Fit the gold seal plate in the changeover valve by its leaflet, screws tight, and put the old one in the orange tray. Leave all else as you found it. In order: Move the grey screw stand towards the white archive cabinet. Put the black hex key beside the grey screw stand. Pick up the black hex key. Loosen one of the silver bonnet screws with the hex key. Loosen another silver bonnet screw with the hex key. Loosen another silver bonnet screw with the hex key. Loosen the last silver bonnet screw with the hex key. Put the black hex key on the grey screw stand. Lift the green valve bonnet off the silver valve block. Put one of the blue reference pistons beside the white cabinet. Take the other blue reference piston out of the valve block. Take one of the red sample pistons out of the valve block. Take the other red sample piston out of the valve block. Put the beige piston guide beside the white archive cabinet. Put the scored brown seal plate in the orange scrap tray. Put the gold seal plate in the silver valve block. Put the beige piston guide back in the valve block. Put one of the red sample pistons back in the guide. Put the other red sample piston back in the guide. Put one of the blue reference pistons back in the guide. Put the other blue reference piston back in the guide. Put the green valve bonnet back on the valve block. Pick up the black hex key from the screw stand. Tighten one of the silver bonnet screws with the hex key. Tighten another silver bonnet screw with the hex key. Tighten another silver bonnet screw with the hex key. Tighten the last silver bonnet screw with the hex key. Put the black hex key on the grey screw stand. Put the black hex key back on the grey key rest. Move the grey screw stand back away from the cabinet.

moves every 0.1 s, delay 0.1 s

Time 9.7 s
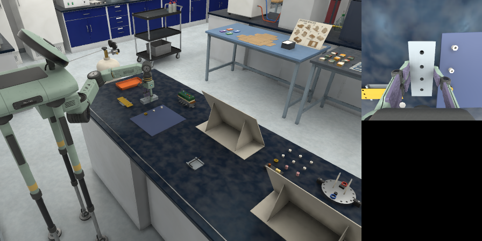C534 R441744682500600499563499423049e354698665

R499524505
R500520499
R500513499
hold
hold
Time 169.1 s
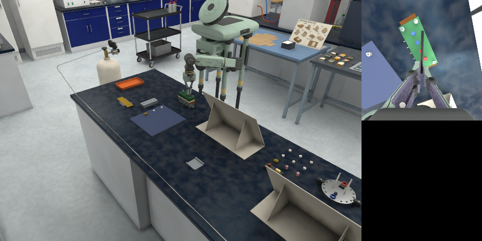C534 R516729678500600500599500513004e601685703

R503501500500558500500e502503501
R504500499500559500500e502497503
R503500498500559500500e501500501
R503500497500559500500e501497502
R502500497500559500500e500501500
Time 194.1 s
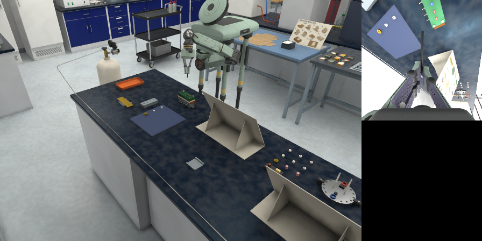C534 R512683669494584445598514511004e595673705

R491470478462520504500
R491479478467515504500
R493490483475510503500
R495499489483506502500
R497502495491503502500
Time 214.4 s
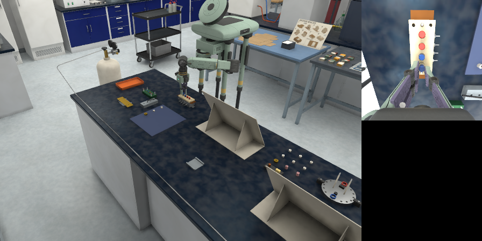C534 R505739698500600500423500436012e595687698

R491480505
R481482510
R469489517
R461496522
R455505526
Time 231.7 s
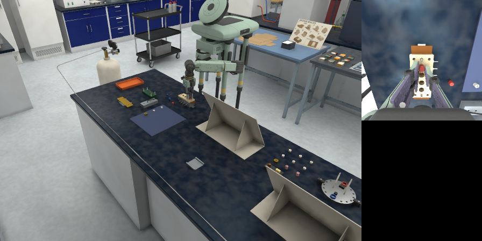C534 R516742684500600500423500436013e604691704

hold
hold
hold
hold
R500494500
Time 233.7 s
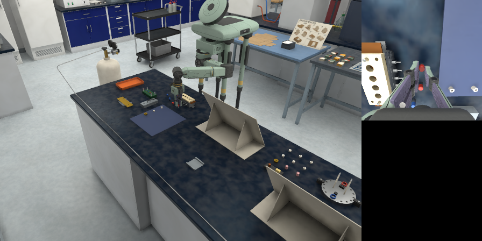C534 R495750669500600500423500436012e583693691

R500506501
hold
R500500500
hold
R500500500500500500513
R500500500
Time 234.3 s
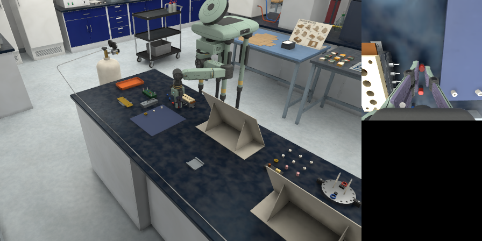C534 R495753670500600500423500436012e584695690

hold
hold
hold
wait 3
R500496500500500500540
R500493500500500500540
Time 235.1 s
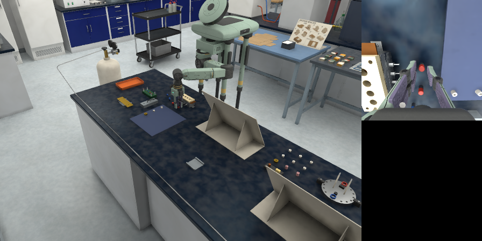C534 R495753670500600500423500436026e584695690

R500489500500500500540
R501485500500500500539
R502476503
R506469508
R514464518
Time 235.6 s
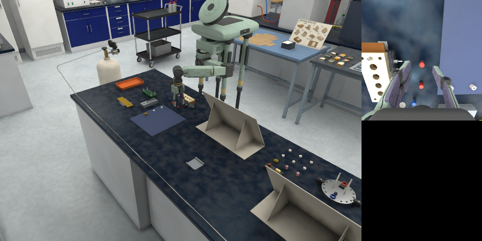C534 R496746670500600500423499436056e584691691

R522466528
R527477535
R529489538
R524504531
R516515520
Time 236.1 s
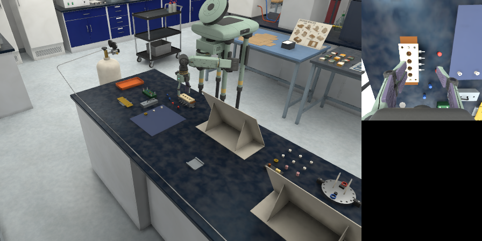C534 R507731685499600499423499436070e596685700

R508522511
R503524504
R500520500
R500517500
R500511500
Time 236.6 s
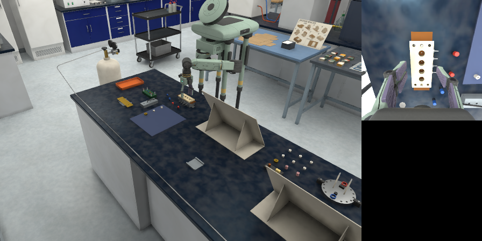C534 R511741690500600499423499436070e601689702

R500507500
hold
hold
R500500500
hold
R500500500500500500460
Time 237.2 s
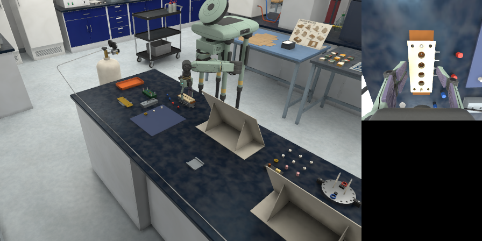C534 R511745690500600499423500436070e601691701

R500500500501500500460
R500500500500500500460
R500500500500500500460
R500500500500500500460
R500500500500500500490
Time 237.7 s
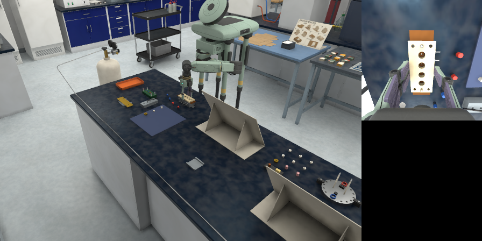C534 R511745690500600500423500436056e601691701

R500500500500500500490
R500500500500500500490
hold
hold
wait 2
R500496500
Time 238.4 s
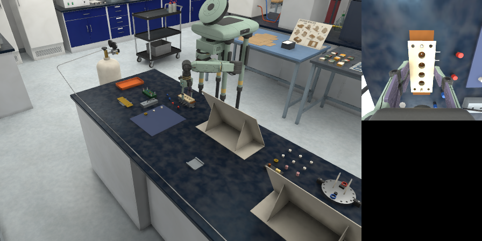C534 R511745690500600500423500436055e601691701

R500491500
R500485500
R499482501
R490482509e491486498
R479483518e481482493
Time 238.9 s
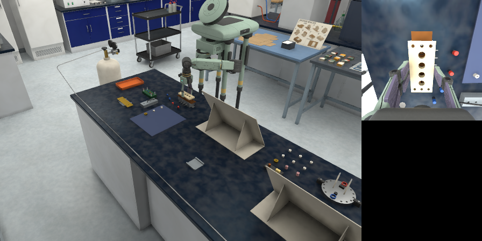C534 R511738691500600500423500436055e601689702

R468488529e470481488
R460494537
R456498541
R454499543e446493480
R454500543e442501479
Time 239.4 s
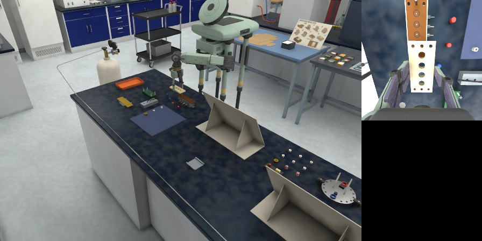C534 R492734708501600499423500436055e583679695

R454502542e440498485
R454506543e434506487
R455510542e433510491
R458515538e440507497
R464520534
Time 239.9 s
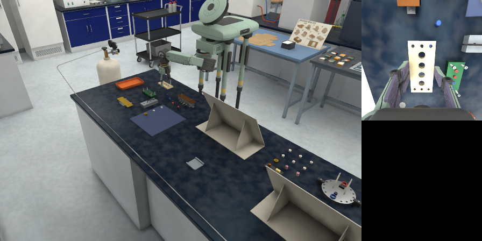C534 R467737731501600500423500436055e550680687

R474524525
R484526515
R492527506
R498526501
R500520500
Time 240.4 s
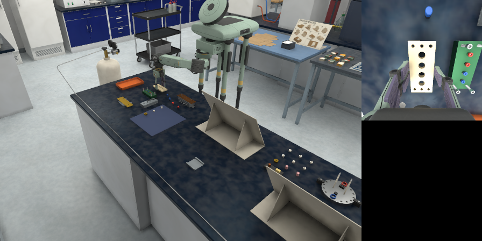C534 R457750740500600500423500436055e531683688

R501513500
R500506500
hold
hold
R500500499500500500510
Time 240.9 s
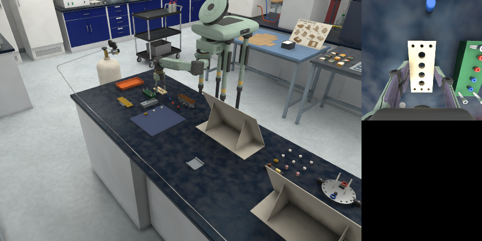C534 R457755740500600500423500436055e530686687

hold
hold
hold
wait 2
R500497500
R500494500
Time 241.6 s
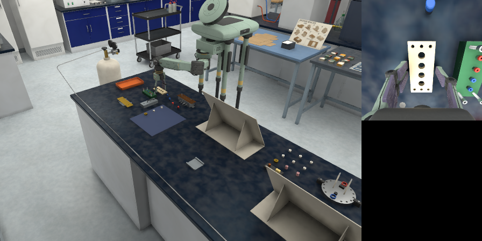C534 R457755740500600500423500436066e530686687

R500491500
R501488500
R505480496499500499500
R511473491498500497500
R521470482495500495500
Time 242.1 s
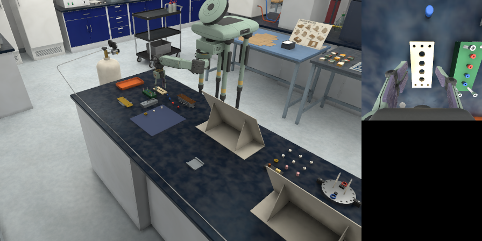C534 R458749740500600500423500436066e532683688

R531472474492500494500
R538478468491500493500
R543484465491500492500
R545490462490500491500
R544494463490500491500
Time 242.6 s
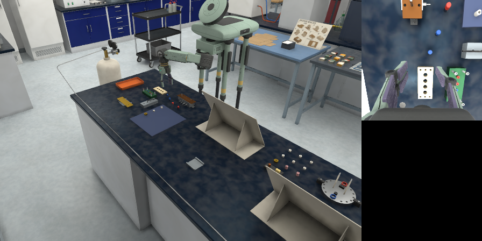C534 R475736726511599487423500436066e547674690

R542499465491500491500
R539503467492500492500
R531509474494500495500
R522515482496500497500
R512519491
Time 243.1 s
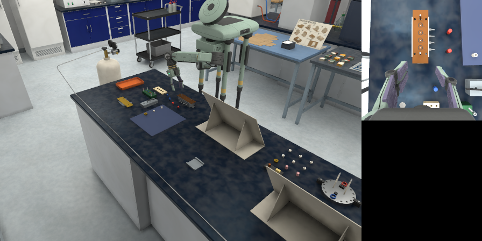C534 R495736708523594473423500436066e566672692

R504520497
R500518500
R500514500
R500510500
R500507500
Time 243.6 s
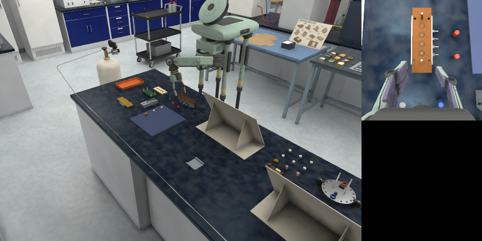C534 R498746706524593471423500436066e567676691

hold
R500501500
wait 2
R500500500500500500460
R500500500500500500460
R500500500500500500460
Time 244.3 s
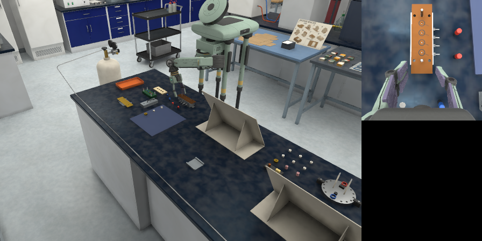C534 R498747706524593471423500436066e567676691

R500500500500500500460
R500500500500500500460
R500500500500500500490
R500500500500500500490
R500500500500500500490
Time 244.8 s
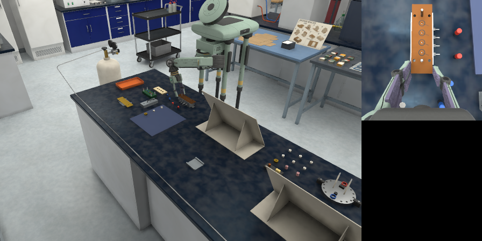C534 R498747706524593471423500436050e567676691

hold
hold
hold
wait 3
R500495500
R500490500
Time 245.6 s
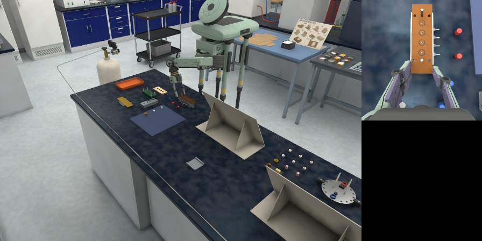C534 R498747706524593471423500436049e567676691

R500484500
R498480501
R490480508
R479483516500502499500
R467488526500510500500
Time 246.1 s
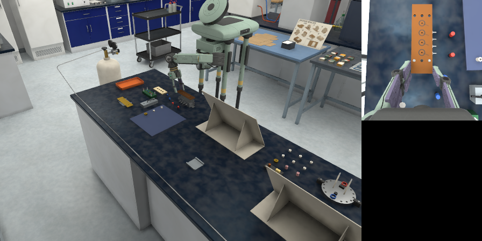C534 R496738708524593472423500436049e566673692

R459494532500519500500
R453497537500525500500
R452499537501527501500
R452500538501527501500
R452500538501527501500
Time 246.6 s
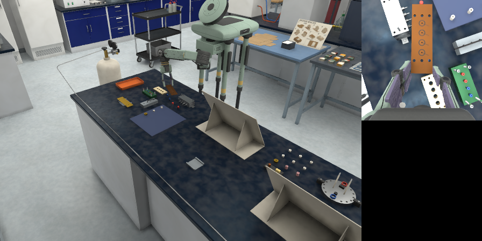C534 R473736726511593466405501470049e540670692

R451500538501527501500
R451500538501527501500
R451500538500527501500
R451500539500528501500
R452500538501527500500
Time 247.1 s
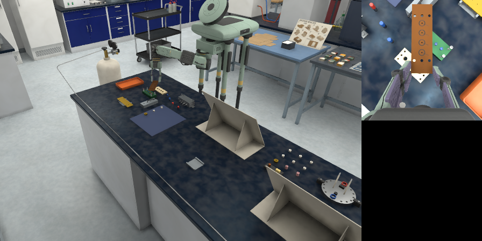C534 R447736746494594465402501519049e513672699

R451500539501528500500
R450500539501528501500
R452500538501527501500
R453500537501526501500
R455501535500524501500
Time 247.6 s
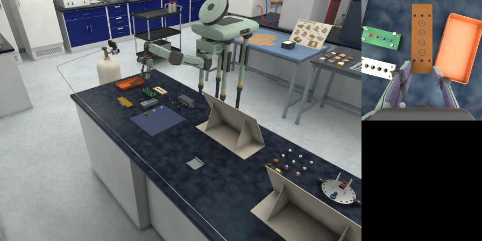C534 R422736767480595475423501564049e492677711

R461504529500518501500
R469506523500510501500
R479509515
R487509509500501501500
R494506503
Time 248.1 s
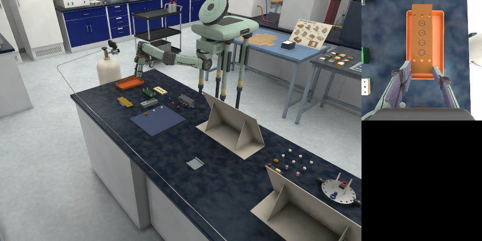C534 R405739780475595480439501579049e479681723

hold
R500500499500500501500
hold
hold
hold
R500507501
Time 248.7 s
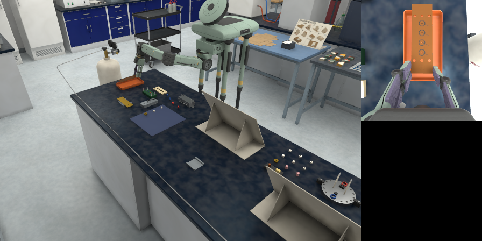C534 R404740781474595480439500580049e478683723

R500515502
R500521502499500501500
R499521501
R498517500
R498513499
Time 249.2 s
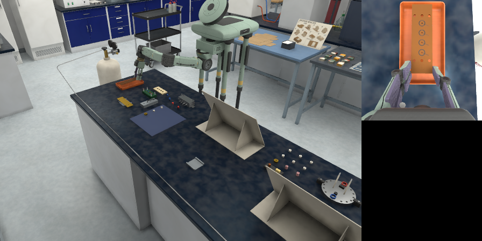C534 R404748781474594480439500579049e477686723

R499506499
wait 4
R500499500
hold
hold
hold
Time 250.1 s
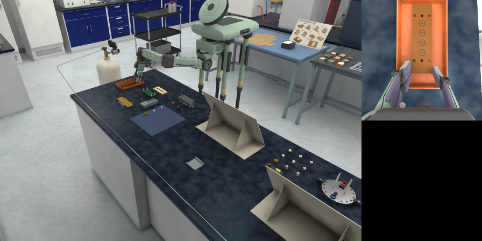C534 R403752781474594480439500579049e476687723

R500501500
R500503500
R500503500
R500502500
hold
hold
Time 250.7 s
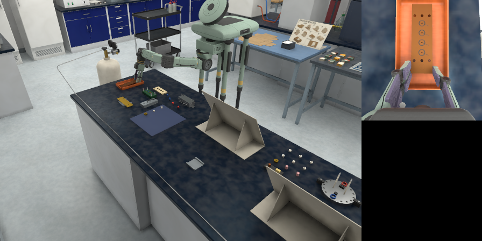C534 R403753781474594480439500579049e476688723

hold
R500500500500500500513
hold
hold
hold
hold
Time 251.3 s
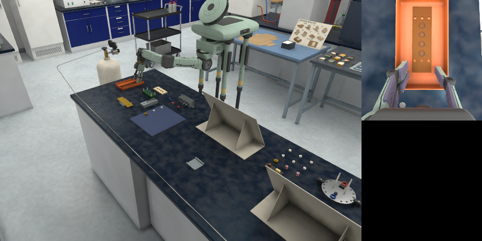C534 R403753781474594480439500579062e476688723

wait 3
R500494500500500500506
R500487500
R500480500
R500477497
R498478485501497500500
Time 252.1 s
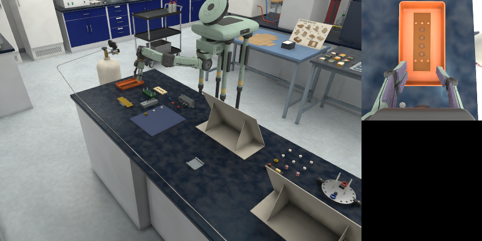C534 R403747781474594480439500579068e477686723

R496481470501492499500e509497489
R494487453503480497500
R494494443505469495500
R493498435506463496500
R493500434507462497500
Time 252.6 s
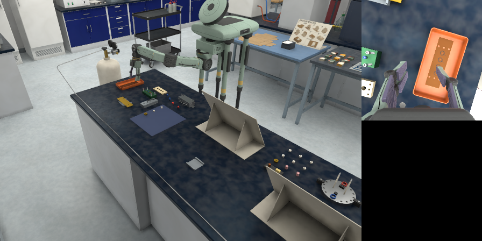C534 R401739759486597478416500555068e481684718

R493500432508461497500
R493500434508462498500
R493501435507462500500
R492500435507462501500
R492500434507462502500
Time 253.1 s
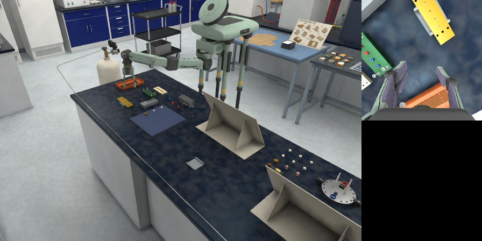C534 R397740724501599489401500486068e484688713

R492500438506464503500
R493500446505471503500
R494500456503479503500
R495502467501489502500
R496504478
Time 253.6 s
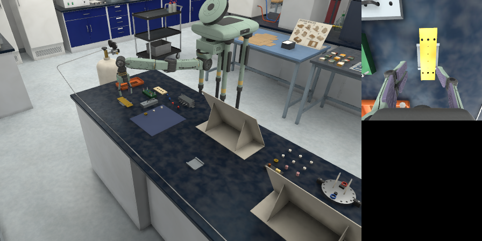C534 R394740695501600501422501437068e481692715

R497503490498500501500
R498500497
hold
hold
hold
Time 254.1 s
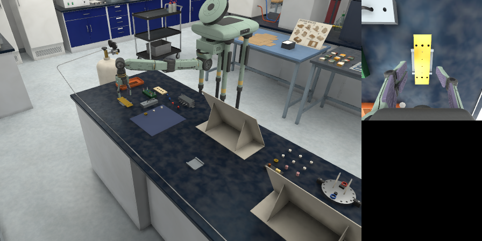C534 R393741691500600500423500436068e479694718

R500500500
hold
hold
R499509500
R498519500
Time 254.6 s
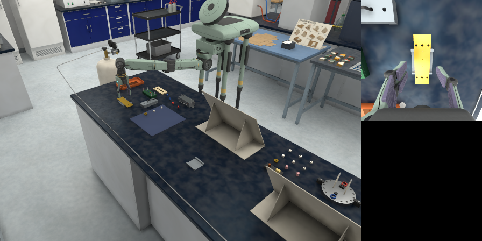C534 R393741691500600500423499436068e479693718

R498526500
R499526501501500499500
R499522500
R499517500
R500510500
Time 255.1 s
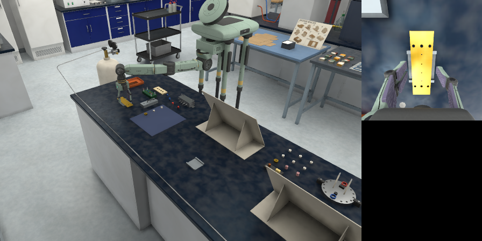C534 R392753691501600500423501436068e478699716

hold
hold
hold
R500500500500500500460
R500500500500500500460
R500500500500500500460
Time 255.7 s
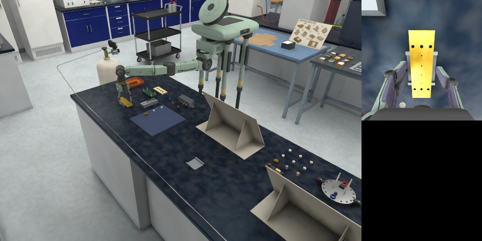C534 R392755691500600500423501436068e479700716

R500500500500500500460
R500500500500500500460
R500500500500500500490
R500500500500500500490
R500500500500500501490
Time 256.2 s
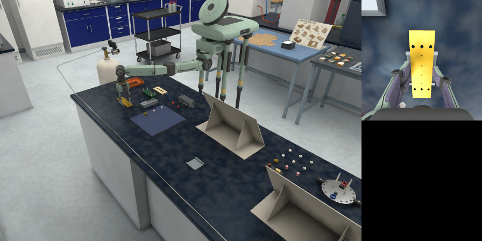C534 R393755691500600500423501436050e479700716

hold
hold
hold
hold
R500497500
R500493500500500500500
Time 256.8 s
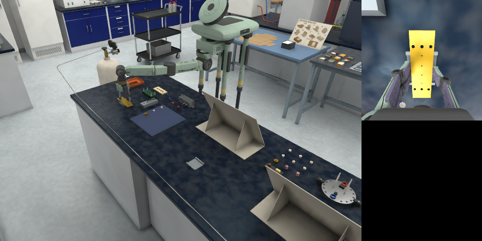C534 R393754691500600500423500436049e479700715

R500489500
R501485500
R508478500
R517471500
R533470499
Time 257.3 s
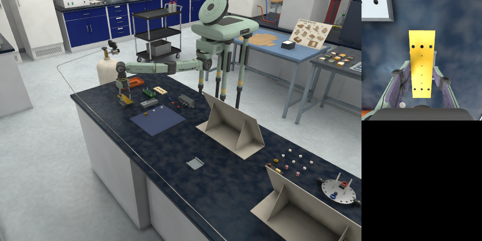C534 R395747691500600500423500436049e481697714

R548472499
R558479499
R562484499
R564490500
R563495499
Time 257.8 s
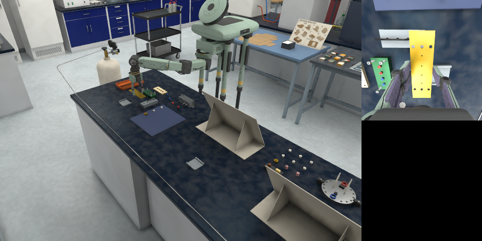C534 R421735690499600499423498436049e509687695

R565498499
R564499499
R564500500
R563500499
R564500499
